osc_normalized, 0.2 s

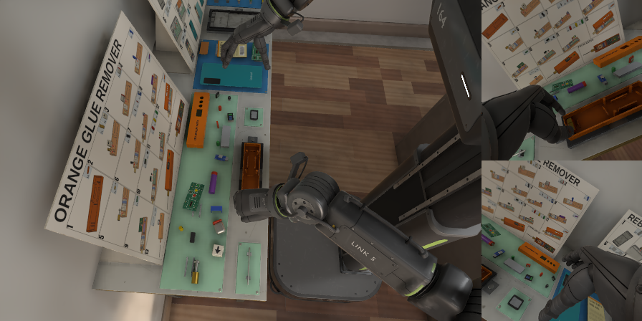R 376 -227 144, 0 21 -98, 100 0 0, 81, tips 13 -10 103, 18 89 104, 3 90 105, -11 90 102, -24 88 86. L 351 69 37, 3 -26 -97, -99 -12 0, 12, tips 12 -21 105, 12 -56 106, 6 -36 62, -9 -34 56, -18 -33 50. Base. Camera 369 298 687, 1 -45 -89, -100 -6 2

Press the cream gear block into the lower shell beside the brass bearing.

[0.002, 0.000, -0.001, 0.000, 0.000, 0.000, -1.00, 0.000, 0.000, 0.000, 0.000, 0.000, 0.000, 0.000, 0.000, 0.000, 0.000, 0.000, 0.000, 0.000, 0.000, 0.000, 0.071, 0.167, 0.040, -0.053, -0.011, -0.050, 0.74, 0.001, -0.013, -0.001, 0.000, 0.000, 0.000, 0.000, 0.000, 0.000, 0.000, 0.000, 0.000, 0.000, 0.000, 0.000, 0.000, 0.000, 0.000]
